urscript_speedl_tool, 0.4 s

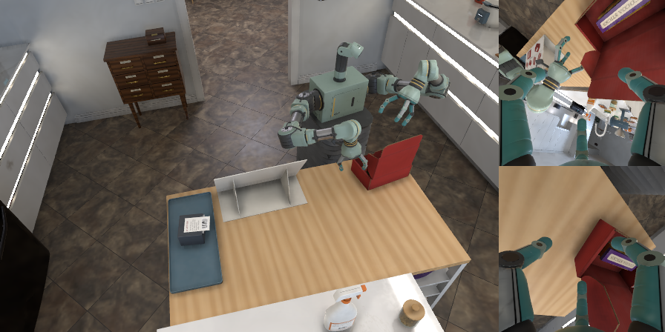R 404 1236 1171, 20 98 8, 92 -21 34, 100, tips 0 -58 147, 50 29 147, -50 29 146. L 575 1024 1239, -53 76 -38, 81 59 5, 120, tips 0 68 146, 59 -34 147, -59 -34 146. Base. Camera 1370, -6 72 69, 100 8 0

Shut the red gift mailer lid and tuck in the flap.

speedl(in_tool([-0.005, 0.022, 0.072, 0.00, 0.00, 0.00]), a=5) # right
rq_move(76) # right
set_thumb([0.000, 0.000, 0.000]) # right
set_index([0.000, 0.000, 0.000]) # right
set_middle([0.000, 0.000, 0.000]) # right
speedl(in_tool([-0.134, -0.014, -0.017, 0.15, -0.33, -0.60]), a=5) # left
rq_move(40) # left
set_thumb([0.000, 0.000, 0.000]) # left
set_index([0.000, 0.000, 0.000]) # left
set_middle([0.000, 0.000, 0.000]) # left
set_base([0.000, 0.000, 0.000])
